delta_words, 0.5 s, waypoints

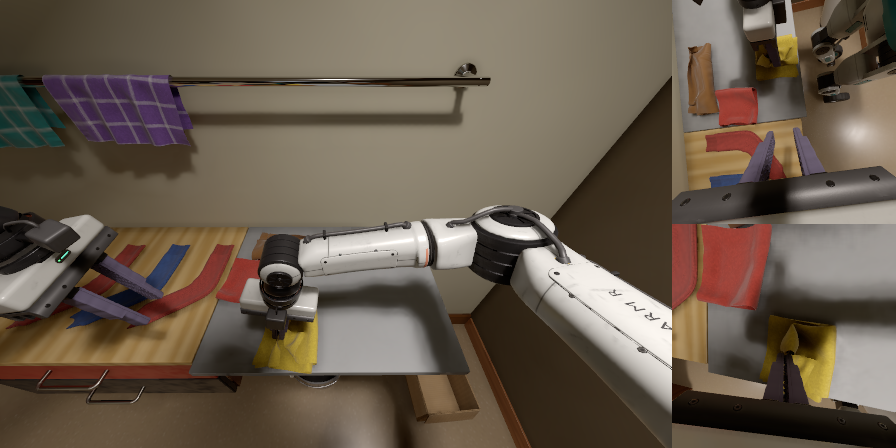R -126 512 210, -19 98 1, 98 19 -4, 3. L -334 370 196, 21 97 9, 2 9 -100, 35. Base. Head 0 42. Camera 1302, 0 67 74, 100 0 0

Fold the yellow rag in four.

R left 8 away 1 tipleft 1 open 25 L right 0 B500500500
